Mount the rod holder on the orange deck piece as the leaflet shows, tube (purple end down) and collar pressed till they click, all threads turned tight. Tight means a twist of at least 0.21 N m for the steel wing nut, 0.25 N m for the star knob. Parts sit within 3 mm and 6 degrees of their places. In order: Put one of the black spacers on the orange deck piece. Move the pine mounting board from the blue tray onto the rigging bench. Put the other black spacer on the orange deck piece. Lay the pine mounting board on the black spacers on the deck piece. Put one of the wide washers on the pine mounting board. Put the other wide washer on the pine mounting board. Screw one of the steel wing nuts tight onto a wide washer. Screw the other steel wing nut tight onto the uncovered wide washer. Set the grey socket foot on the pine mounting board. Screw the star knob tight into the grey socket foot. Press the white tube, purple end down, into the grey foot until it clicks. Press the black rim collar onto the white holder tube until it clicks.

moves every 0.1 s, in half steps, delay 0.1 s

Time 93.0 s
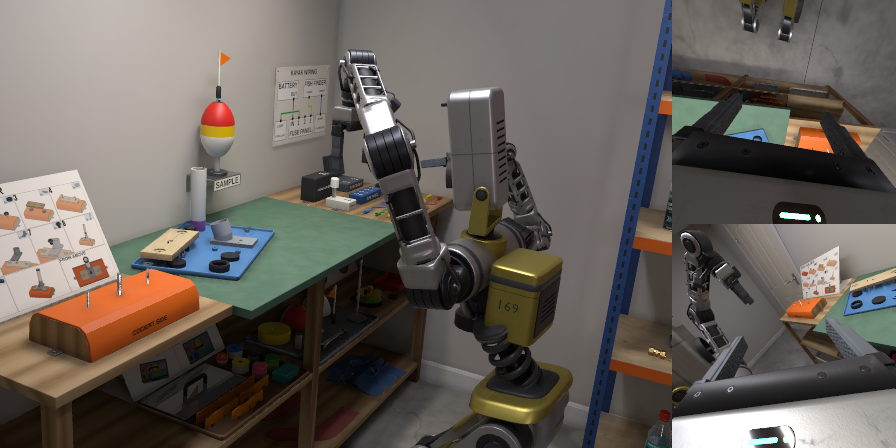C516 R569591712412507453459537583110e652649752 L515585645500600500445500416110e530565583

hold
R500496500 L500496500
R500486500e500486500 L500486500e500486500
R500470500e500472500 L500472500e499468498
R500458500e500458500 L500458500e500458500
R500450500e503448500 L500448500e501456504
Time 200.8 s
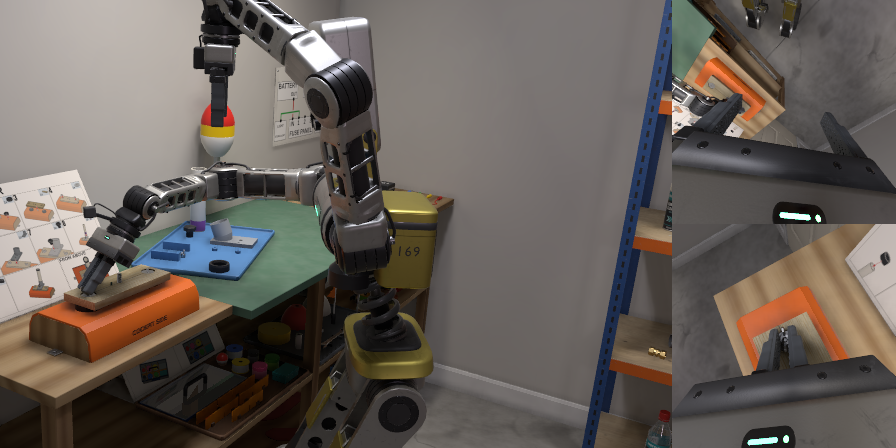C516 R380653603458578454426500567012e438611692 L453554568500600500511500401110e504534531

hold
R506512500
R507512499
R506510498
hold
R505512496
R505512493
R503510495
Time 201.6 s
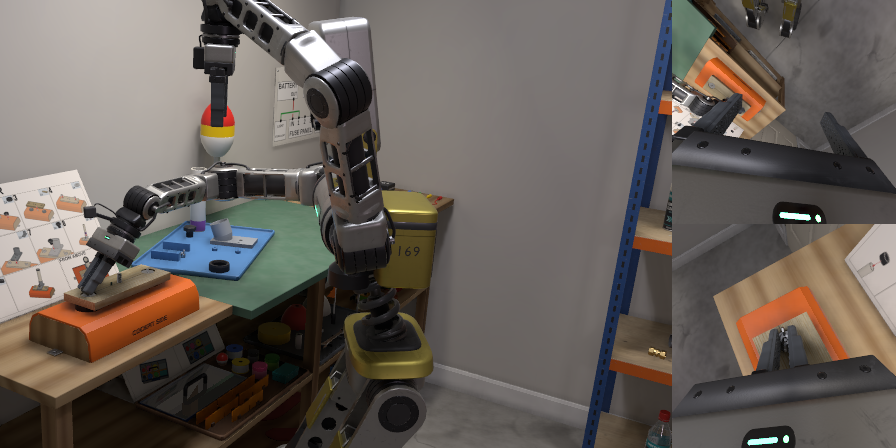C516 R380653603457578454426500568012e438611692 L453554568500600500511500401110e504534531

R502510493
R499510493
hold
R498510494
R496510495500500500500
R493510495
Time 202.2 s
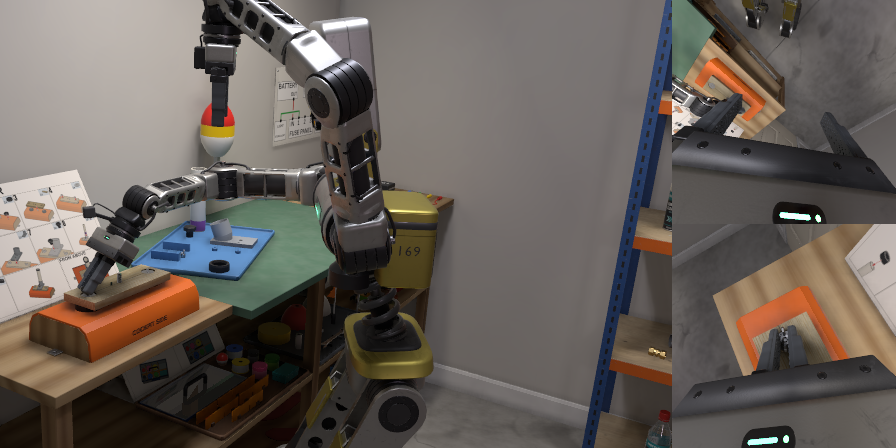C516 R380653603458579455426500568012e437611691 L454554569500600500511500401110e504534531

R495510497
R494510500
hold
R497502500
hold
hold
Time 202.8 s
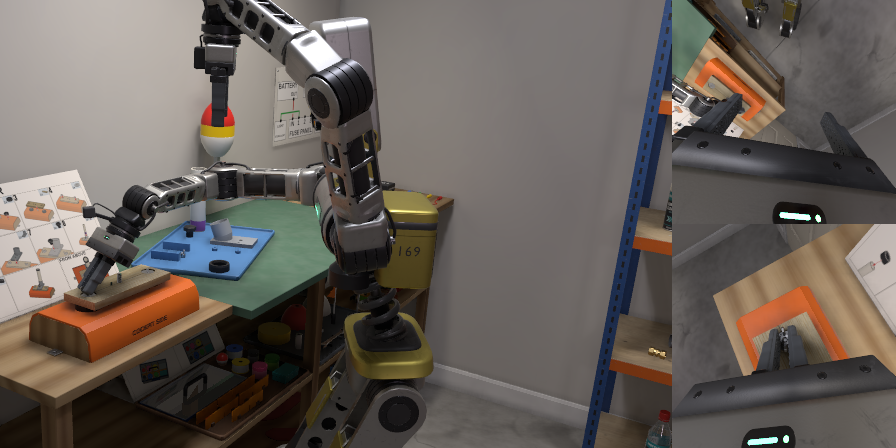C516 R380653603458579455426500568012e437611691 L454554568500600500511500401110e504534531

hold
hold
R497502500500500500518
hold
hold
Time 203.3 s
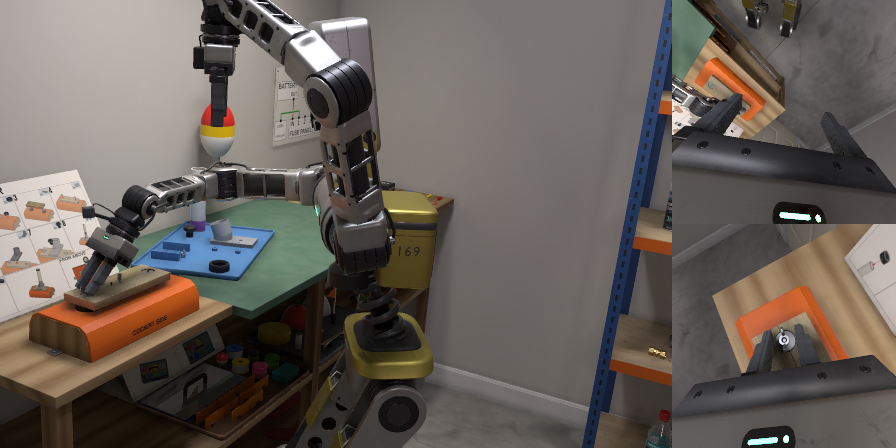C516 R380653603458579455426500568030e437611691 L453554568500600500511500401110e504534531

hold
R502500499505506493500
R500500500514518480500
R498498501520526469500
R500498503524530463500
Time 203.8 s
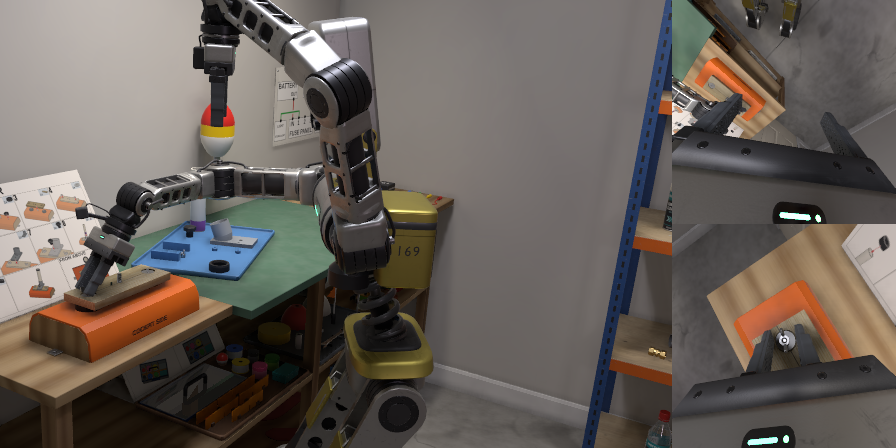C516 R380653603465588467435503576030e435607684 L453554568500600500511500401110e504534531

R503502503527532461500
R504502502527534461500
R503502500527532463500
R503504500523528466500
R504502502519522473500
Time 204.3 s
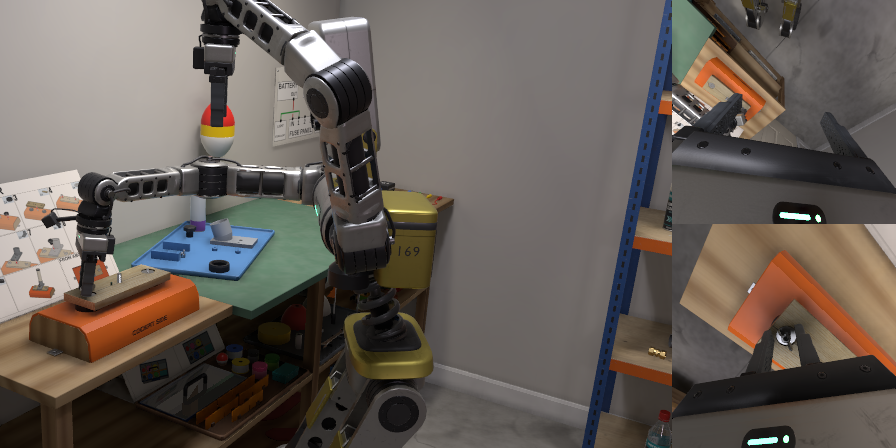C516 R380653603491599494459502591030e433602664 L453554568500600500511500401110e504534531

R503500503509512486500
R498500501503504497470
hold
hold
hold
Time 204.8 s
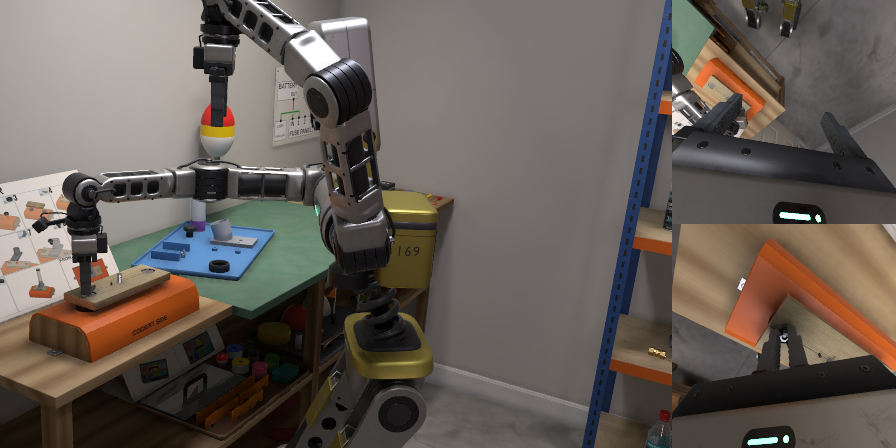C516 R381654604501600501467500594012e435601651 L453554569500600500511500401110e504534531

R500500497498516501500
R500500497498558501500
R502500496498592501500
R500500494498604501500
R500500494498608501500
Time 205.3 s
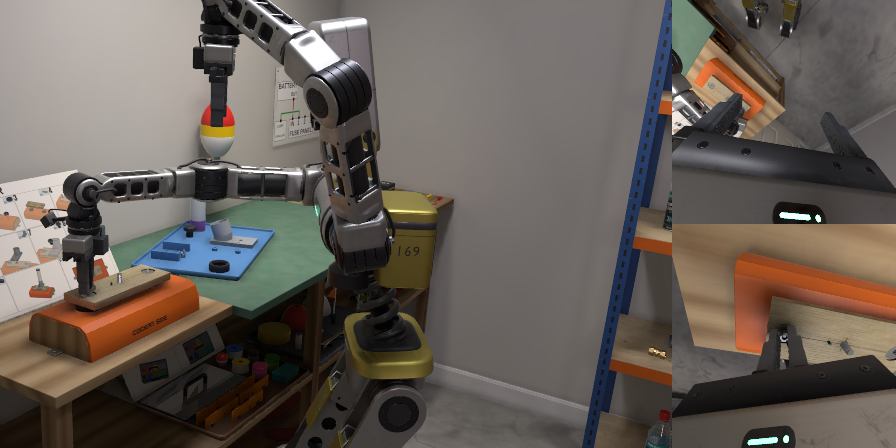C516 R381654605500600501515499599012e435601652 L453554569500600500511500401110e504534531

R501500492498608501500
R501500492498606501500
R499500490498606501500
R498500489498608501500
R497500487497608503500
